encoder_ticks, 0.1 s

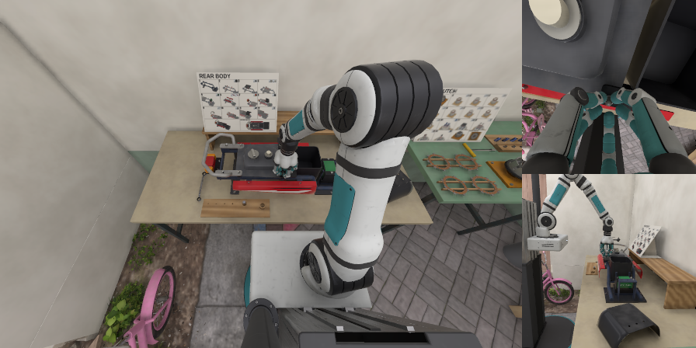R joints -10 20 123 0 37 141, 482 78 204, 0 0 -100, -65 -76 0, 22, tips 0 -19 147, 18 -6 147, 11 15 146, -11 15 147, -18 -6 146. Torso joints 713. Base. Head 0 57. Camera 12 187 906, 54 0 -84, 0 -100 0
1930,2276,3453,2048,2465,3647,22,0,-19,147,18,-6,147,11,15,146,-11,15,147,-18,-6,146,713,0,0,2048,2049,2697

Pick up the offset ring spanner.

1927,2269,3455,2047,2468,3649,22,0,-19,147,17,-6,147,11,15,146,-11,15,146,-17,-7,147,713,0,0,2048,2049,2697
